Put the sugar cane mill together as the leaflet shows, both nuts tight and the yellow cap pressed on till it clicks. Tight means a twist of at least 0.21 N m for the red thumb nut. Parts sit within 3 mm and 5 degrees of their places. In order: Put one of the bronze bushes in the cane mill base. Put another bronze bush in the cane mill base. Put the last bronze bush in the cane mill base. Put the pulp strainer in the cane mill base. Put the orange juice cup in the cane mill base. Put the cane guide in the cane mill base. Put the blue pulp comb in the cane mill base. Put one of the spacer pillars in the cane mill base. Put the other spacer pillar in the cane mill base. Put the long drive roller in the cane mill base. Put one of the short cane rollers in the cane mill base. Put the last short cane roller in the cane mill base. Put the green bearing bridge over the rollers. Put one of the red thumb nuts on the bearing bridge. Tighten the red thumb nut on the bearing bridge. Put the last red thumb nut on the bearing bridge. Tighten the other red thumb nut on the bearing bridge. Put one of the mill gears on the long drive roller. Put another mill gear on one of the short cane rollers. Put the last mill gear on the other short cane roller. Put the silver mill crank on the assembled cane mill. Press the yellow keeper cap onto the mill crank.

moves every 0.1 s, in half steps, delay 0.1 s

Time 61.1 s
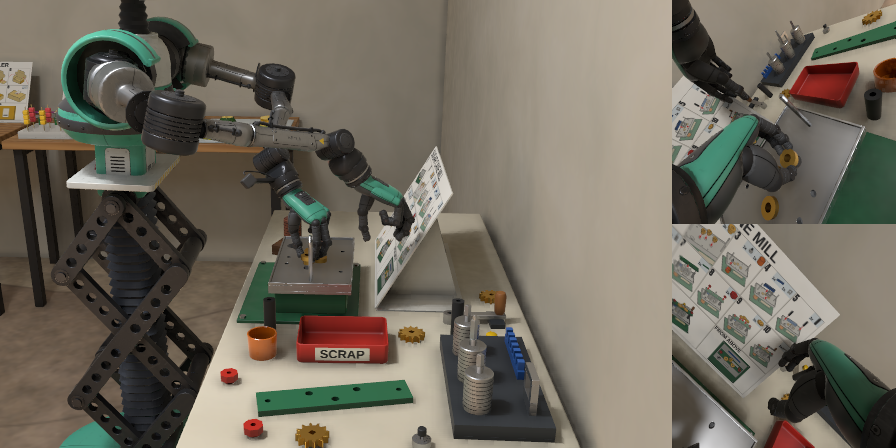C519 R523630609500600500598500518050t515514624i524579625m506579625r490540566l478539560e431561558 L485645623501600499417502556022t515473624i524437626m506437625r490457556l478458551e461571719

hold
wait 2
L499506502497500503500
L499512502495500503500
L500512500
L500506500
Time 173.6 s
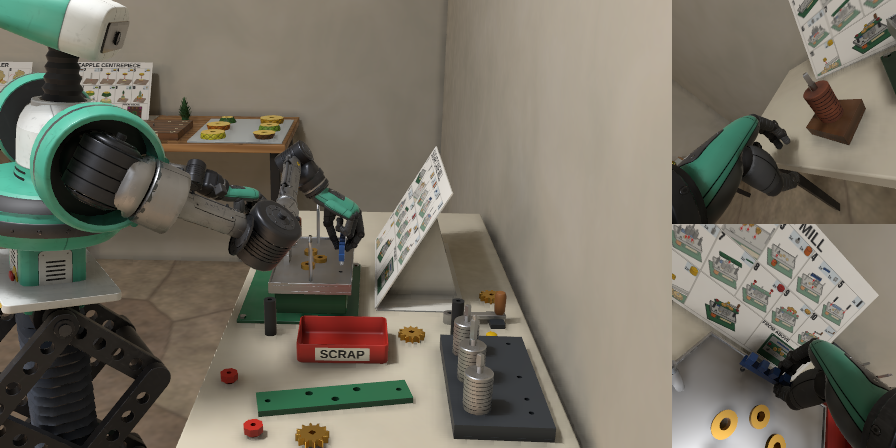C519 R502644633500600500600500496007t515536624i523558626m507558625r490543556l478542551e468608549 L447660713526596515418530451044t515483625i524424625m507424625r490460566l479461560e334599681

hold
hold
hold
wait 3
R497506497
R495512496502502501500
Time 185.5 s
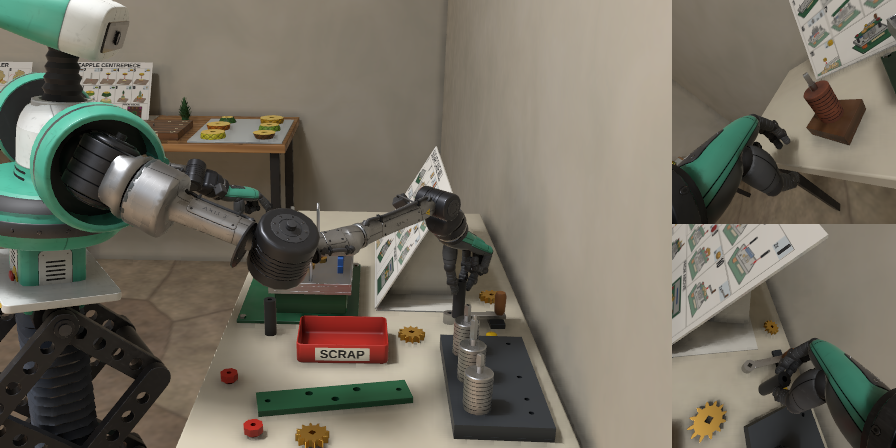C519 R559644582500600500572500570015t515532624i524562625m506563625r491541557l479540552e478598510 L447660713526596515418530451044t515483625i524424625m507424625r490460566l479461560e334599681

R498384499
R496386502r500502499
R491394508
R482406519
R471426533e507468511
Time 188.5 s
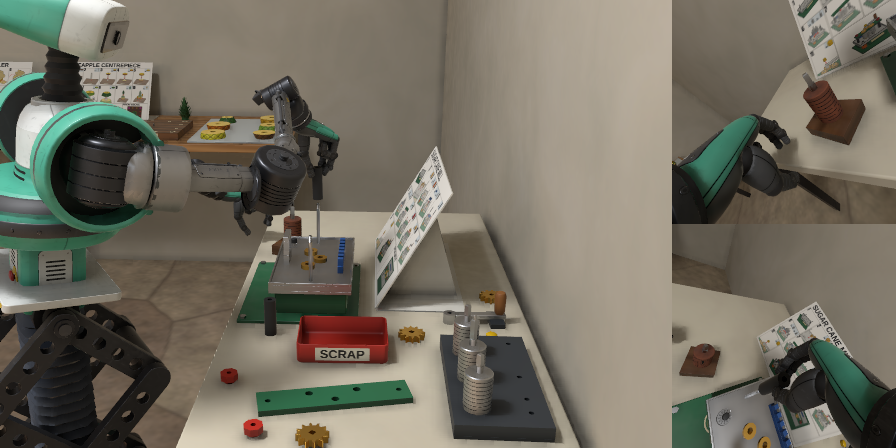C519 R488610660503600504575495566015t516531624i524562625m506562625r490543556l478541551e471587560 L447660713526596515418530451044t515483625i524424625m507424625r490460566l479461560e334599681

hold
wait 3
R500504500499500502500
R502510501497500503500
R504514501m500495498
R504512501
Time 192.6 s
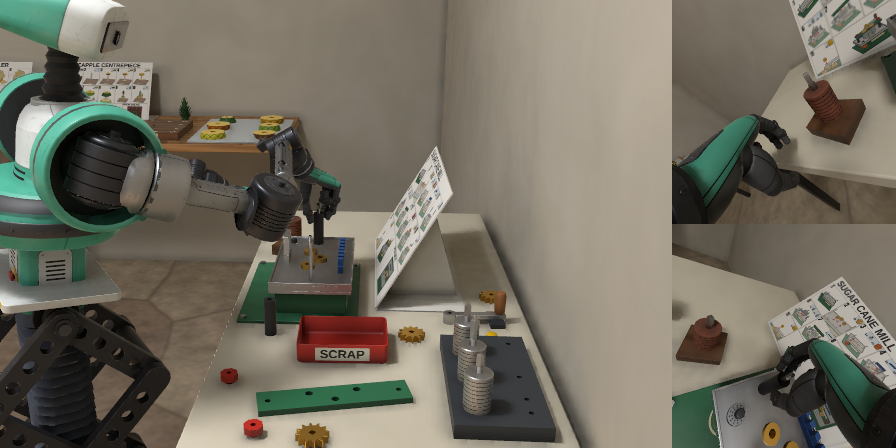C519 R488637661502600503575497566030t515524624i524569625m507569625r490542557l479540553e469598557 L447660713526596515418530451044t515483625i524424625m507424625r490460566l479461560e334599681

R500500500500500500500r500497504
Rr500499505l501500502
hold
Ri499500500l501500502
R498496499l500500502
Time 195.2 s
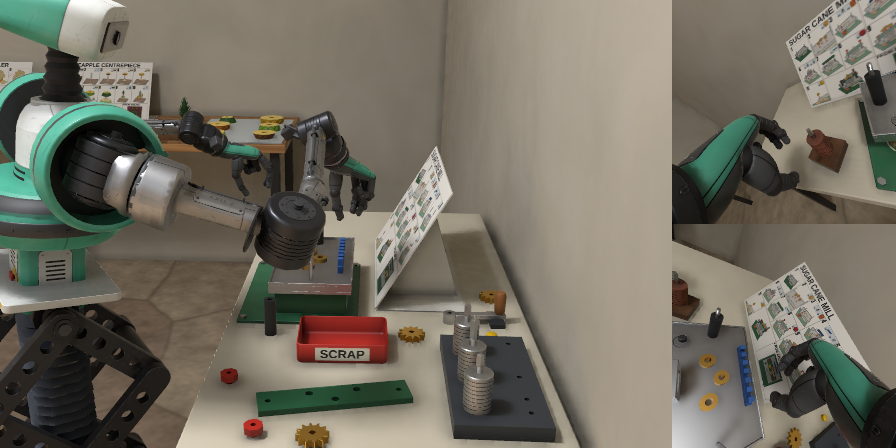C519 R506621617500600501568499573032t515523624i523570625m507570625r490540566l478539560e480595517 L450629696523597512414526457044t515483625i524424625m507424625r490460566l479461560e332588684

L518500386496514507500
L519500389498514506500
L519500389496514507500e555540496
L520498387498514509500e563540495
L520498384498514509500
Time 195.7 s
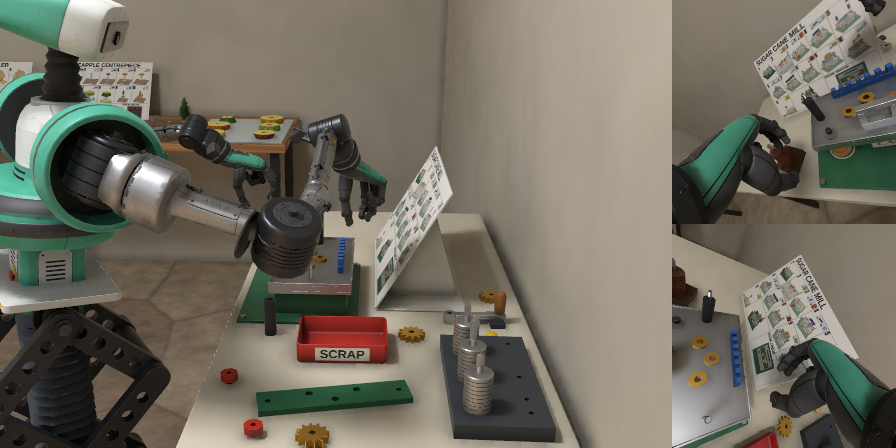C519 R510620609499600500567500575032t515523624i523570625m507570625r490540566l478539560e480595509 L454629667518598508408520467044t515483625i524424625m507424625r490460566l479461560e342598683

R500500497 L520500384499516507500
L518498386498516506500
L518498386496514507500
L518498386498514509500
L518500386498514509500
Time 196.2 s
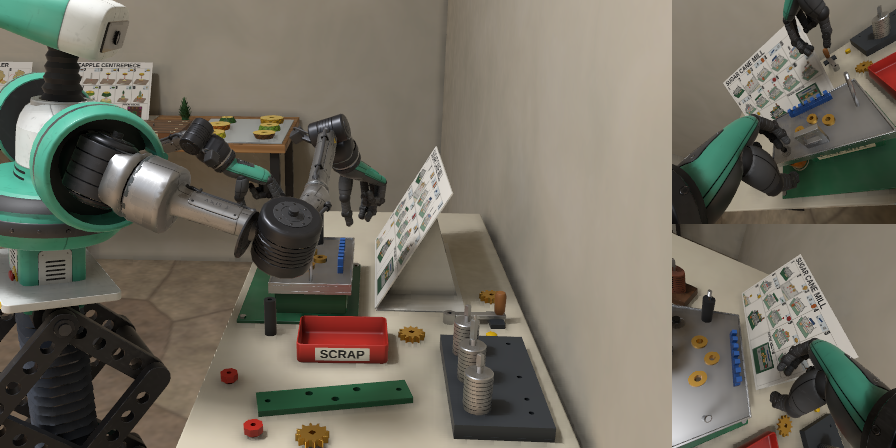C519 R510620609499600500567500575032t515523624i523570625m507570625r490540566l478539560e480594509 L458629638512599504403513478044t515483625i524424625m507424625r490460566l479461560e361609678

L520500387499514507500e591520461
L520498387498514506500
L518498386498514506500
L517498387496514507500
L517500387498514509500
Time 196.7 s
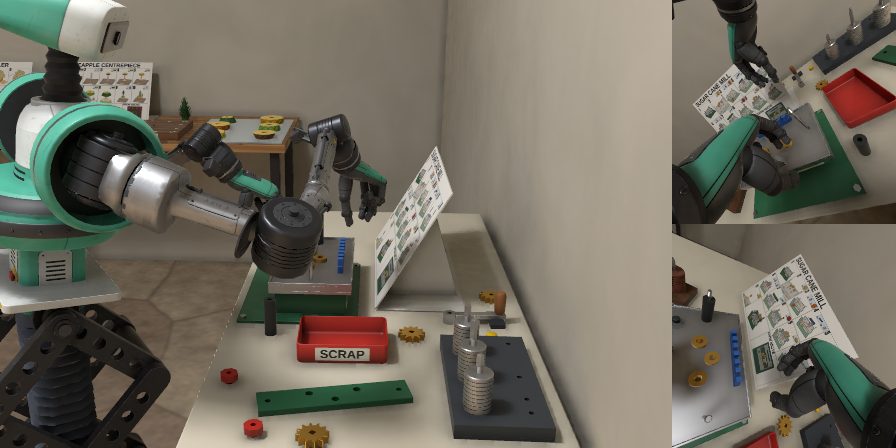C519 R510620609499600500567500575032t515523624i523570625m507570625r490540566l478539560e480595509 L463629610506600502401506490044t515483625i524424625m507424625r490460566l479461560e384614667

L518502390499514507500
L517512397498512506500
L511540426497510503500
L507568457e498518480
L503580484
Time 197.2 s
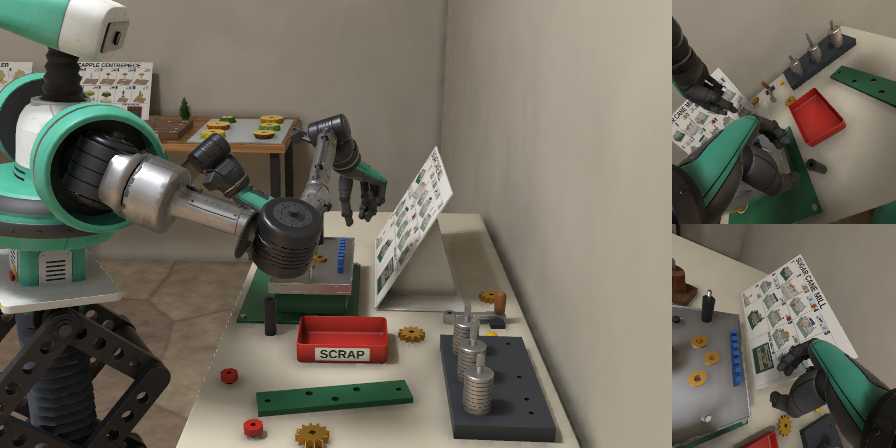C519 R510620609499600500567500575032t515523624i523570625m507570625r490540566l478539560e480594509 L466632584500600500400500500044t515483625i524424625m507424625r490460566l479461560e400616651

L500574497
L499550502
L499526502
L500506500
hold
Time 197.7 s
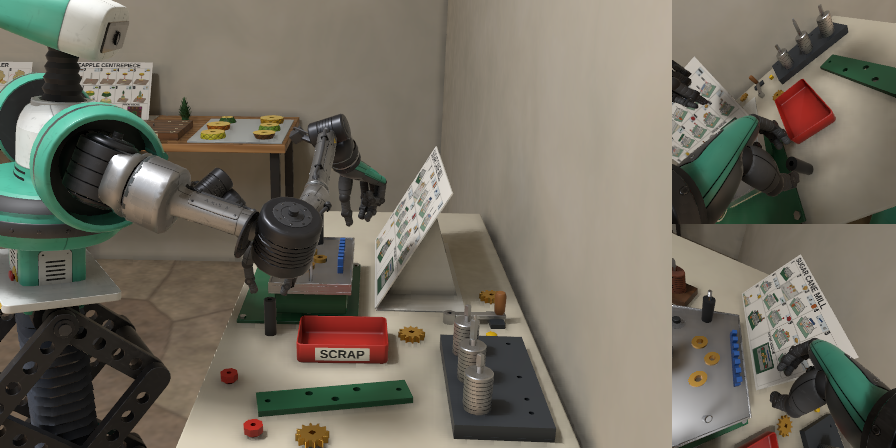C519 R510620609499600500567500575032t515523624i523570625m507570625r490540566l478539560e480595509 L467647582500600500400500501044t515483625i524424625m507424625r490460566l479461560e395621651

hold
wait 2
L500516510t500496500i500501500m500501500
L499532517500500503500t501491499i499503500m500503500r500500498l500499499
L499544517t500497500i500501500m500501500r500500499l500499500
L499542507i500502500m500502500
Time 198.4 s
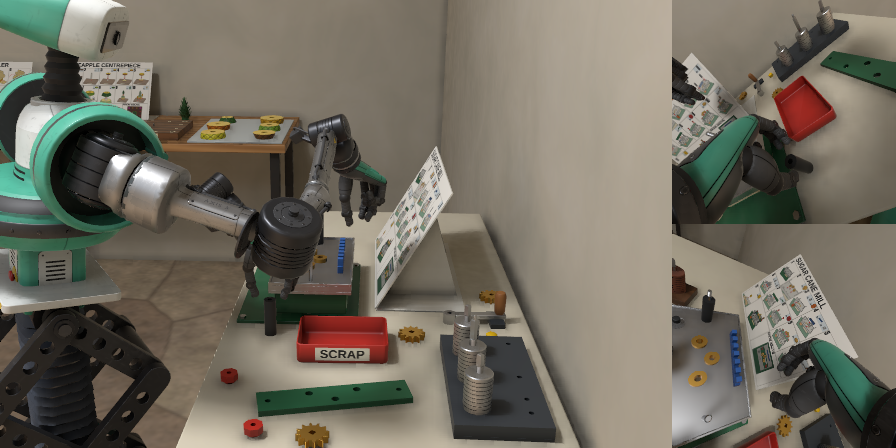C519 R510620609499600500567500575032t515523624i523570625m507570625r490540566l478539560e480595509 L467650584500600500400500501040t515479625i524425625m507425625r490460566l479461559e393621652

L500528500t500503500r500500501l500500501
L500512500t500502500
hold
hold
hold
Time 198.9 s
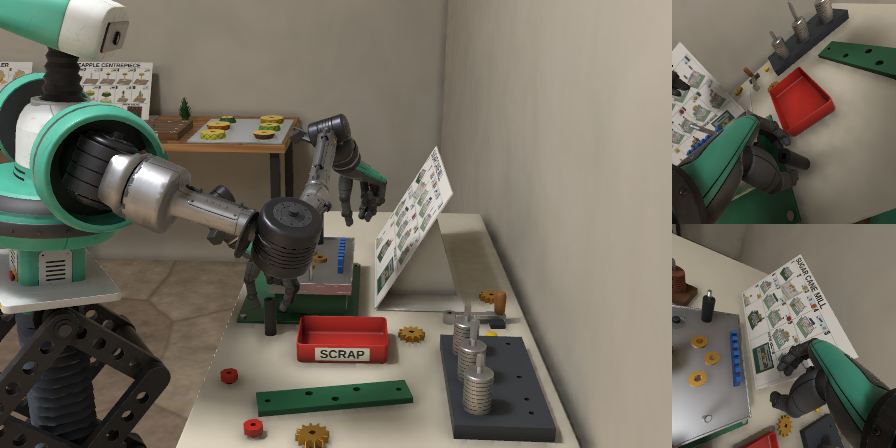C519 R510620609499600500567500575032t515523624i523570625m507570625r490540566l478539560e480595509 L467656585499600500400499501038t515479624i524427625m506427625r490460566l478461560e391623652

hold
hold
L500498500
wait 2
L500498500t500495500i500505500m500505500
hold
Lt500495500i500505500m500505500
Lt500495500i500505500m500505500
Lt500496500i500505500m500505500
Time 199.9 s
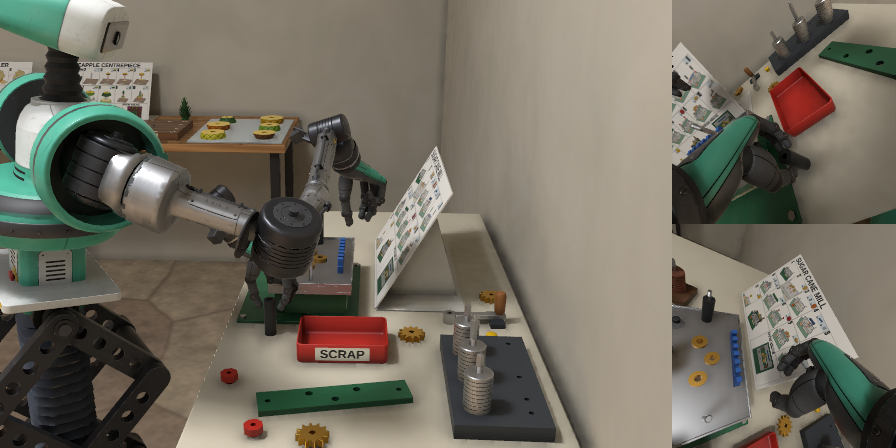C519 R510620609499600500567500575032t515523624i523570625m507570625r490540566l478539560e480595509 L467656585499600500400499501026t515474624i524433626m506433625r490460566l478461560e391623653

Lt500496500i500506500m500505500
Lt500495500i500506500m500505500
Lt499500500i500506500m500505500
Li500500499m500505500
Lt500495499i499503499m500501500
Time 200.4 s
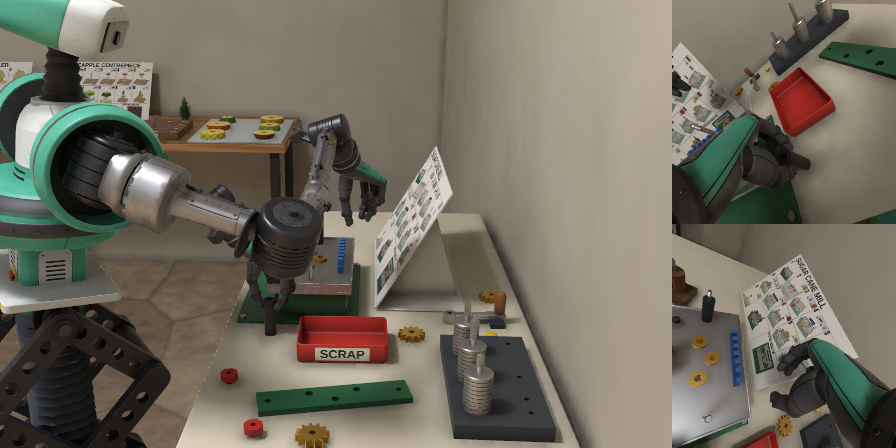C519 R510620609499600500567500575032t515523624i523570625m507570625r490540566l478539560e480595509 L467656585499600500400499501019t515472625i524439626m507439626r490460566l478461560e391623653

Lt501488497i499504499m500501499r500500498l501500498
Lt502486497i499505499m500502498r500500497
Lt502489497i499506498l501500497
Li499507498m499505498r500500497l501500497
Lr500500497
Lr500500497l500500498
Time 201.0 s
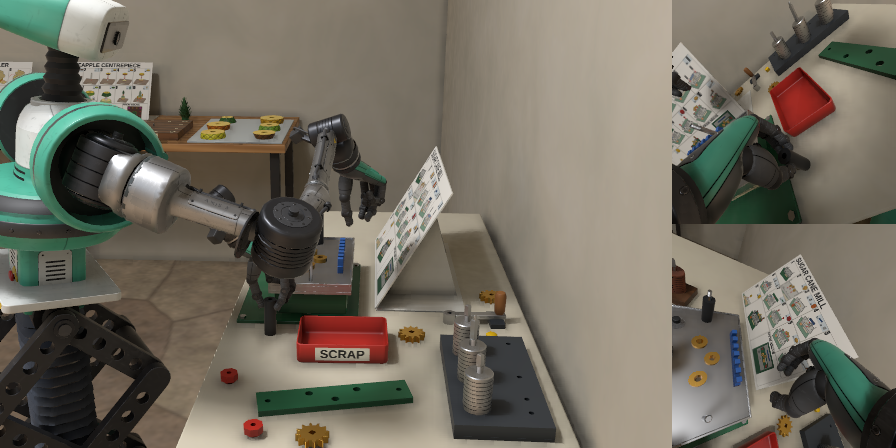C519 R510620609499600500567500575032t515523624i523570625m507570625r490540566l478539560e480595509 L467656585499600500400499501016t515470624i524438626m506439625r490460563l479461557e391623653

Lr500500497l500500498
R504500495 L500496500
R519500467500504500500 L500474500t501489498r500499497l500499498
R539500436500508500500 L500444500e519482505
R551498415500510500500 L498414499e529472506
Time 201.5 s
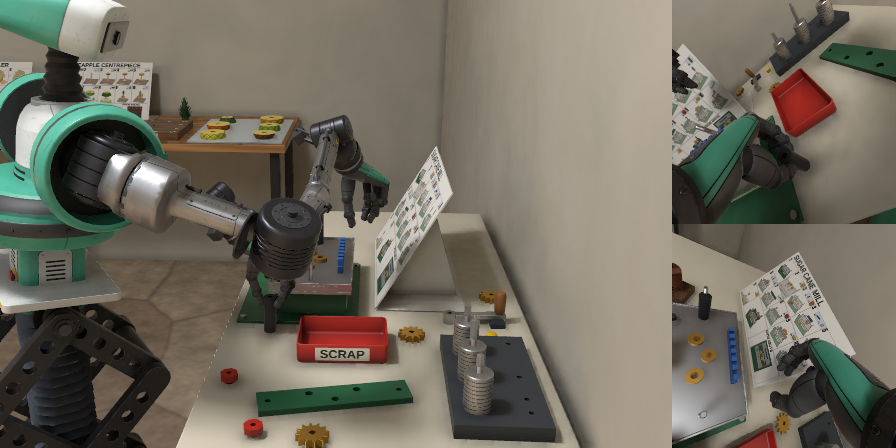C519 R512621605499600500568500573032t515523624i523570625m507570625r490540566l478539560e480594507 L467653585499600500400499501016t515470625i525438626m506440625r490460559l479460553e392623653

R553498414500510500500 L500400500500502500500t502489497i498508498r499499498l500499498e536468504
R553498414498510499500 L506396505500506500500e534466502
R547500420498508499500 L511404514500512500500t502487496i498509497e531464507
R532496449 L521414525500520500500m500504498r500498499l500499499e520460516
R512500479500502500500 L528426536500528500500
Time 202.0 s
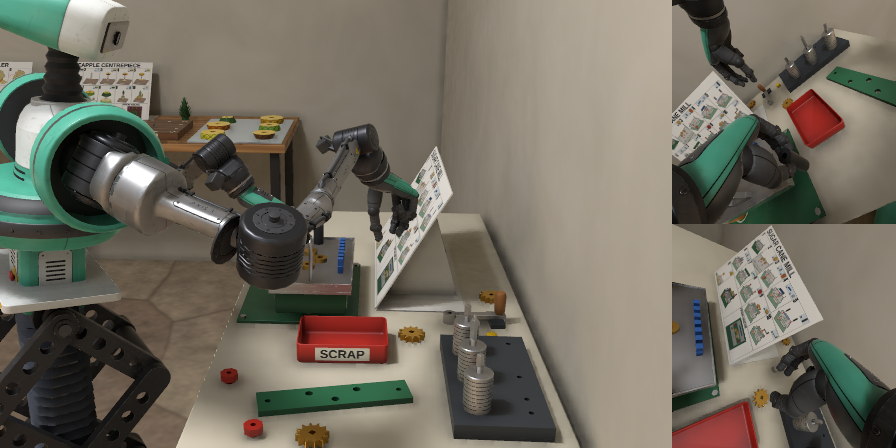C519 R524620584500600500573500568032t515523624i523570625m507570625r490540566l478539560e476591492 L468629587500600500400500507015t515469625i524439626m506440625r490459556l478459551e399615654

L537434546500534497500
L540440549498536499500
L542440550498536499500
L540440549498538499500
L540442549500538497500
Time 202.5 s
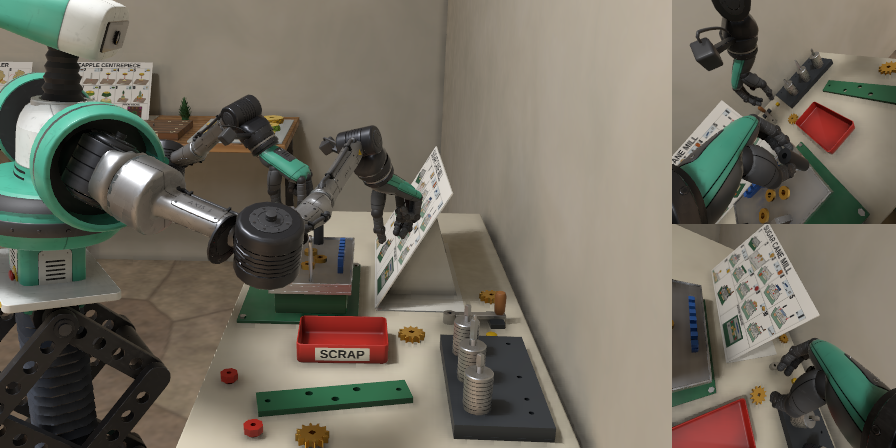C519 R525620583500600500574500568032t515523624i523570625m507570625r490540566l478539560e475590490 L478613598501600499407501536015t515469625i524439626m506440625r490457556l478458551e402605659

L539448547500536497500
L527478533498524499500
L516508518498514499500
L505520507
L502512504
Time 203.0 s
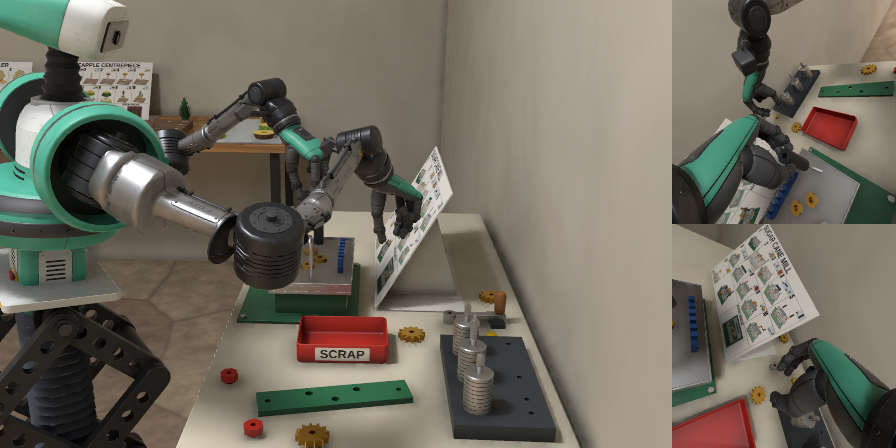C519 R525620583500600500574500568032t515523624i523570625m507570625r490540566l478539560e475590490 L485608606501600498417502556015t515469625i524439626m506440625r490457556l478458551e404600661

hold
L500502500
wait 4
L498500499500502500500
hold
hold
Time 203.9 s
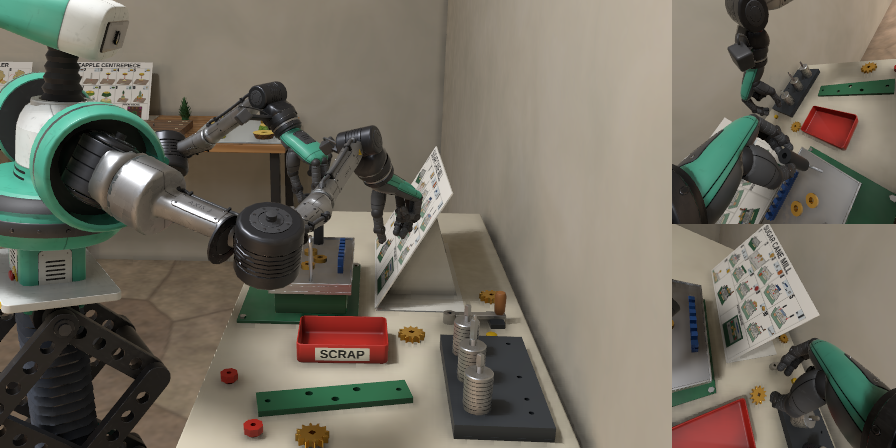C519 R525620583500600500574500568032t515523624i523570625m507570625r490540566l478539560e475590490 L485609606502600498417502556015t515469625i524439626m506440625r490457556l478458551e403601661

hold
L504502501497500503500
L509506502495500506500
L507506501495500506500
hold
Lt503486496i498510497
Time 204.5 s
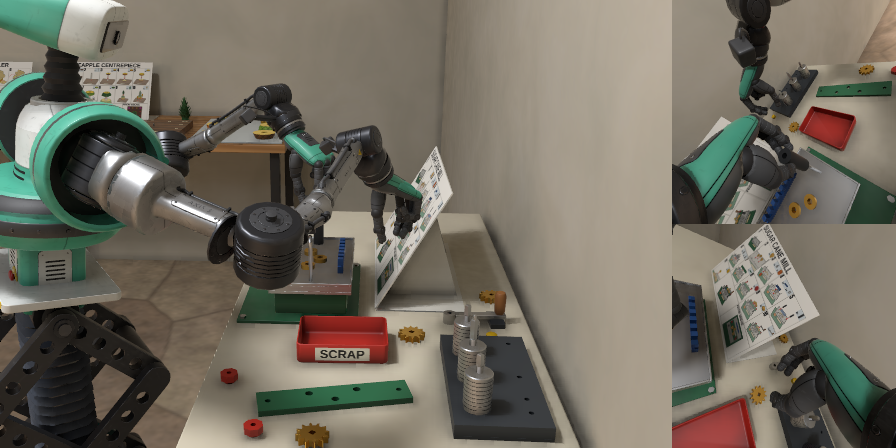C519 R525620583500600500574500568032t515523624i523570625m507570625r490540566l478539560e475590490 L486610606498600496417501556015t515469625i524439626m506440625r490457556l478458551e404601660

hold
hold
L500502500
L498504499
L500506500
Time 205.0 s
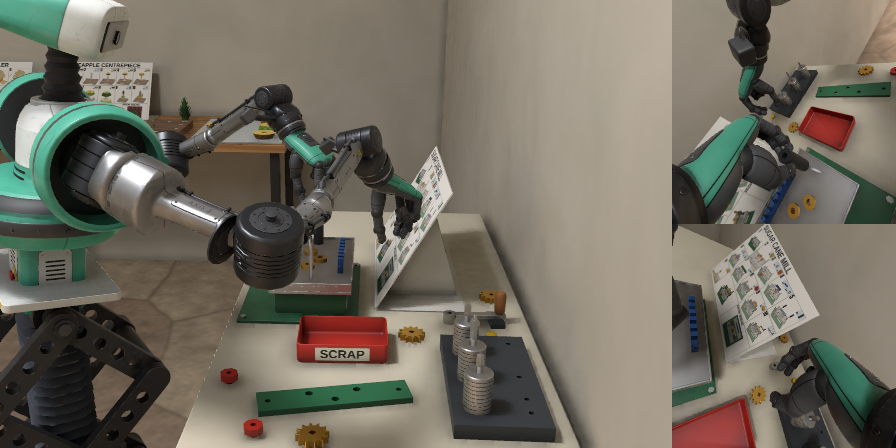C519 R525620583500600500574500568032t515523624i523570625m507570625r490540566l478539560e475590490 L486610606498600496417501556015t515469625i524439626m506440625r490457556l478458551e404601660

L502508501
L504508501
L503506500
L498506499
L496508499
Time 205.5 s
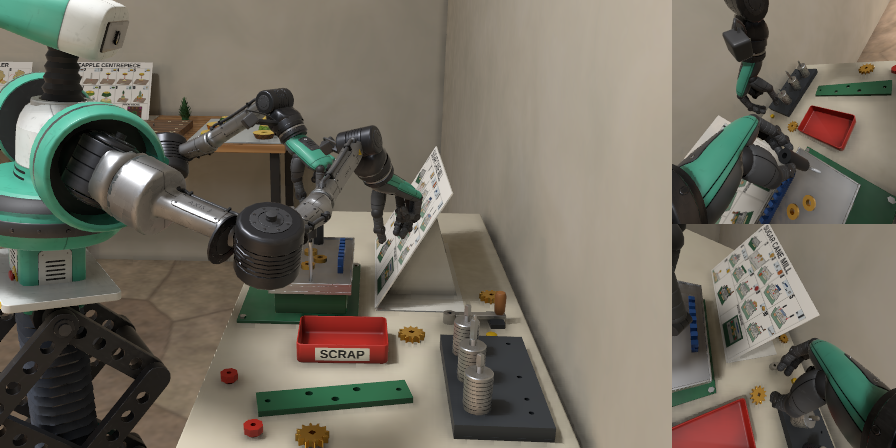C519 R525620583500600500574500568032t515523624i523570625m507570625r490540566l478539560e475590490 L487612606498600496417501556015t515469625i524439626m506440625r490457556l478458551e404602660

hold
hold
L500500500
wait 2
L500518500
L500538500
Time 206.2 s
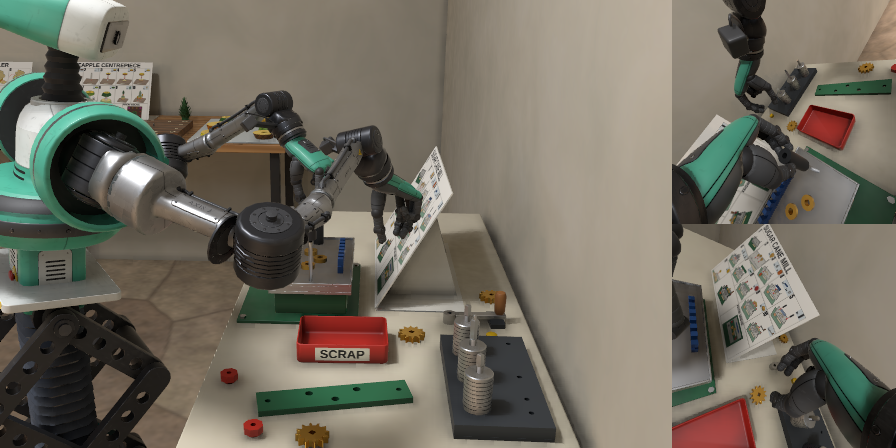C519 R525620583500600500574500568032t515523624i523570625m507570625r490540566l478539560e475590490 L486613606498600496417501556015t515469625i524439626m506440625r490457556l478458551e403602660

L498552499
L500550500m501503499
L499550502
L499550502
L498552499
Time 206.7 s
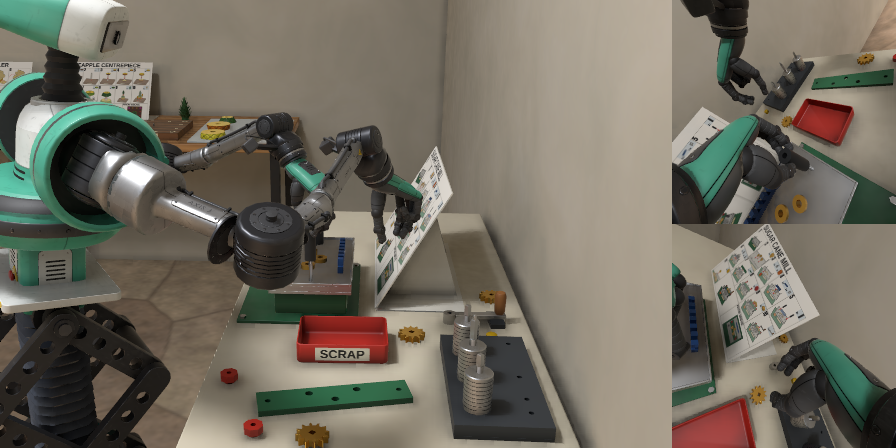C519 R525620583500600500574500568032t515523624i523570625m507570625r490540566l478539560e475590490 L486626606498600496417501556015t515469625i524439626m507440625r490457556l478458551e400608660

L498548499
L500540500t502491497i498508497m500502499
L500528500
L500514500
L498504499t502490498m500502500
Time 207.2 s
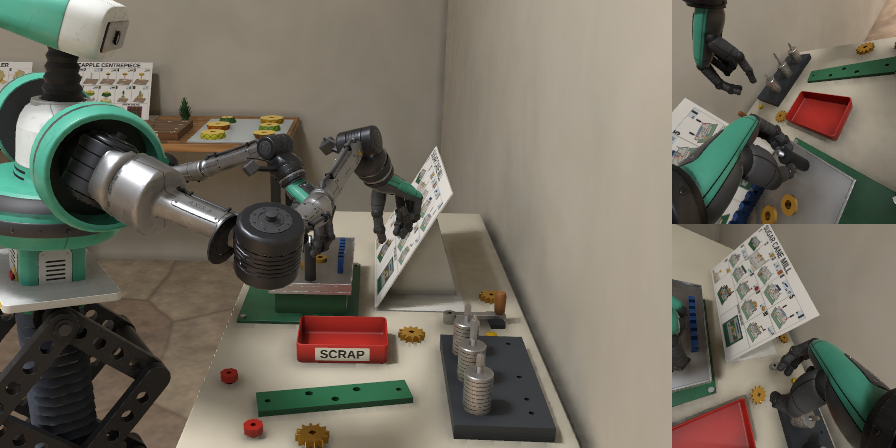C519 R525620583500600500574500568032t515523624i523570625m507570625r490540566l478539560e475590490 L486636606498600496417501556016t515470624i524439626m507440625r490457556l478458551e397612659

hold
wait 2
Lt501495499i499504499m500501500
Lt500500499i500501500m500500499
L500500500t500501500i500499500m500499500
Lt500502500i500498500m500498500
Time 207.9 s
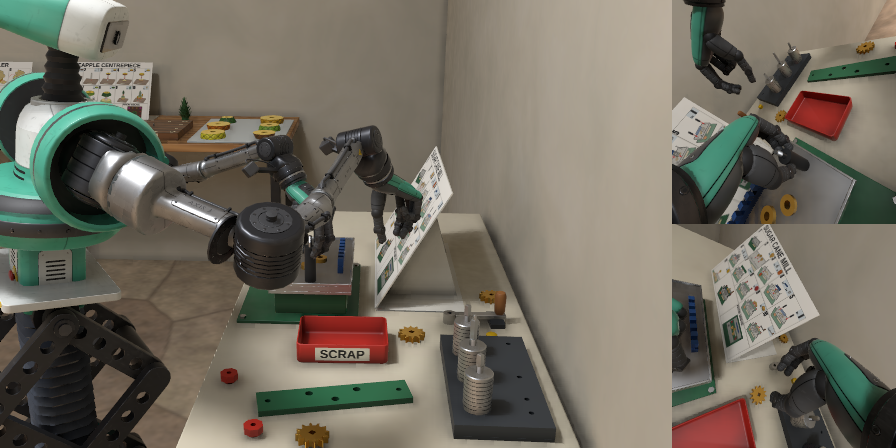C519 R525620583500600500574500568032t515523624i523570625m507570625r490540566l478539560e475590490 L486636606498600496417501556018t515471624i524438626m506439625r490457556l478458551e396612659

Lt500502500m500497500
Lt500503500i500497500m500497500
Lt500506500i500493500m500492500r500501504l500502503
Lt501504500l500501503
Lr500502507l501502506
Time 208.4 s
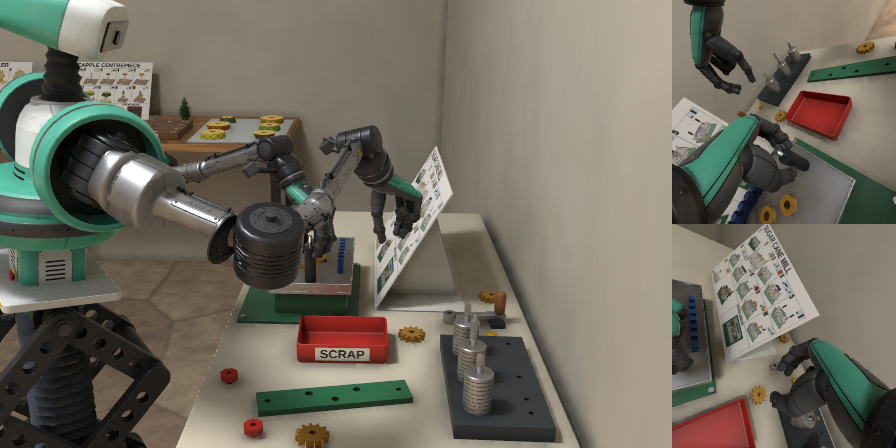C519 R525620583500600500574500568032t515523624i523570625m507570625r490540566l478539560e475590490 L486636606498600496417501556028t514476625i524432626m506433625r490458558l478459552e396612659

Lr500500504l501500504
Lr500499503l500500503
Li499500499r500500502l500500502
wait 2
Lr500501501l500500501
Lr500501501
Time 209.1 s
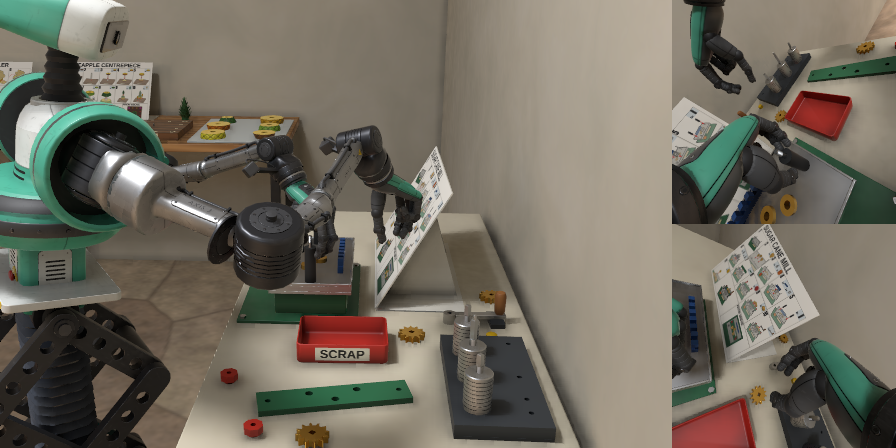C519 R525620583500600500574500568032t515523624i523570625m507570625r490540566l478539560e475590490 L486636606498600496417501556033t515477625i523430625m506430625r490459564l478460558e396612659

L500492500r500500502
L500482500r500500501l501501501
L500468500r500500501
L498458499
L498448499
L500444500
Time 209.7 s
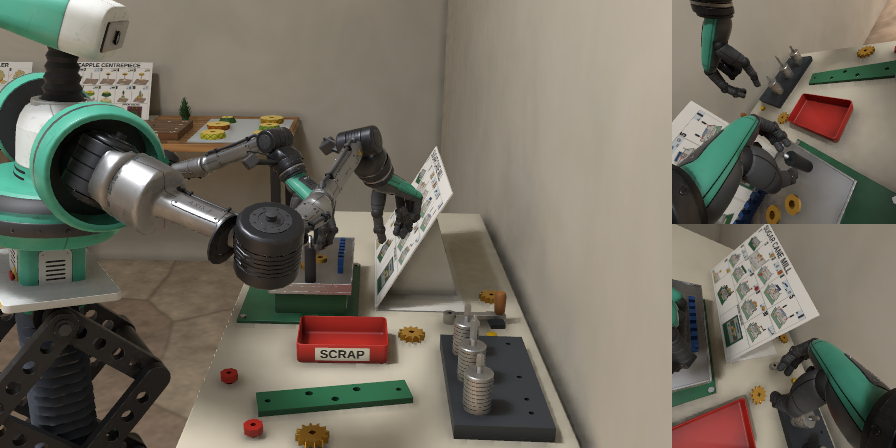C519 R525620583500600500574500568032t515523624i523570625m507570625r490540566l478539560e475590490 L486631606498600496417501556033t515477625i523429625m506429625r490460566l479461560e398610659

L500454500
L500476500
hold
hold
hold
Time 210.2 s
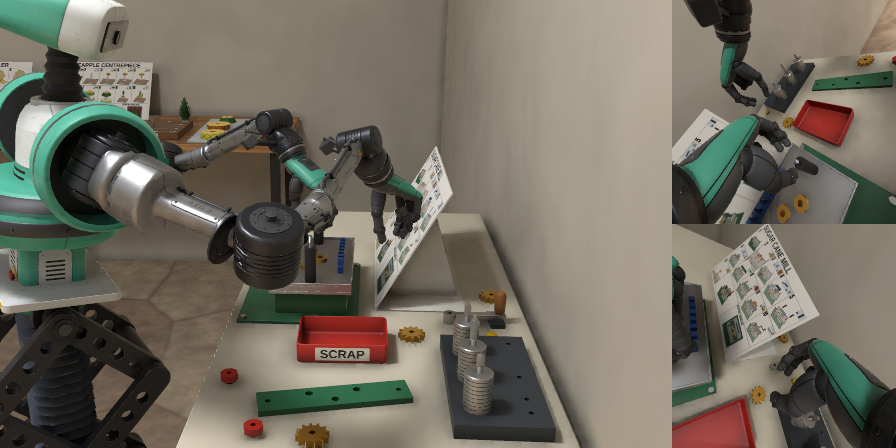C519 R525620583500600500574500568032t515523624i523570625m507570625r490540566l478539560e475590490 L486622606498600496417501556033t515477625i523429625m506429625r490460566l479461560e400607660

R522506461500486500500t500494500i500506500m500506500
R544512425500472500500t500489500i500511500m500512500
R557514399500464500500t499484500i500516500m500516500
R557514399503462500500
R557514399503462500500
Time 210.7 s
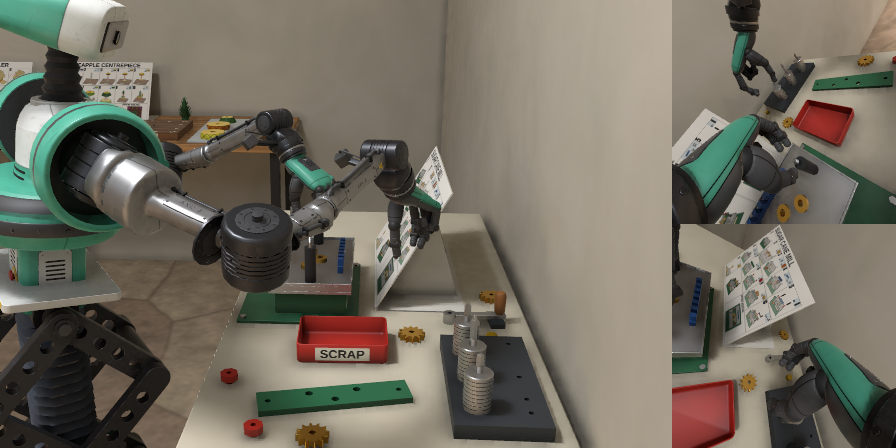C519 R533623569500600500560500580057t515511625i523583625m507583625r490540566l478539560e472588483 L486623606498600496417501556033t515477625i523429625m506429625r490460566l479461560e400607660

R557514402500462500500t500497500
R556514403498460499500
R556514403498460499500
R557514402500462500500
R555516405500462500500e525498539
